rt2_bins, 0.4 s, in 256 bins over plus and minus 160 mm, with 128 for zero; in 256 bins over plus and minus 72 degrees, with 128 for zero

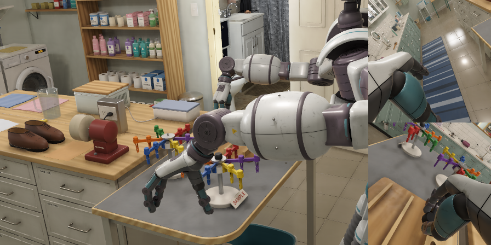R 628 -520 144, 0 0 -100, 22 98 0, 20, tips 22 36 153, 34 76 155, 9 77 155. L 423 601 335, 0 0 -100, -100 0 0, 119, tips 21 14 152, 30 -130 154, 6 -130 154. Base. Camera 2 1582 952, 35 -87 -35, -94 -33 -9

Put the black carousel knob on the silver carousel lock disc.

0 165 201 165 128 128 151 244 128 128 128 128 127 128 128 128 128 128 128 128 128 128 128 0 128 128 128 128 128 128 128 128 128 128 128 128
